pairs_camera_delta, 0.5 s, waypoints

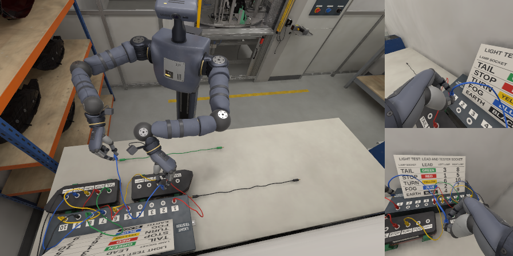R -334 118 732, 43 67 60, -36 74 -57, 1, tips 14 37 124, 15 60 126, 7 45 63, -10 43 56, -22 41 52. L -114 223 667, -15 93 33, -95 -22 21, 2, tips 14 -35 125, 16 -57 126, 6 -45 63, -10 -43 56, -22 -42 51. Base. Camera 908, 6 -60 -79

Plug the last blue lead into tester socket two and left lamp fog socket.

R: position x=+6 y=+45 z=+11 rotation rx=-2.6 ry=+3.9 rz=-3.8 grip=-1 thumb thumb_x=+0 thumb_y=+8 thumb_z=-3 index index_x=+2 index_y=-10 index_z=-3 middle middle_x=+0 middle_y=+0 middle_z=+0 ring ring_x=+0 ring_y=-1 ring_z=+0 little little_x=+1 little_y=+0 little_z=+0 | L: position x=-11 y=+46 z=+37 rotation rx=-2.0 ry=-8.5 rz=-0.8 grip=-2 thumb thumb_x=+1 thumb_y=-9 thumb_z=-2 index index_x=+1 index_y=+9 index_z=-3 ring ring_x=+0 ring_y=-1 ring_z=-1 little little_x=+1 little_y=+0 little_z=+1 | base forward=+0 left=+0 turn_left=+0.0
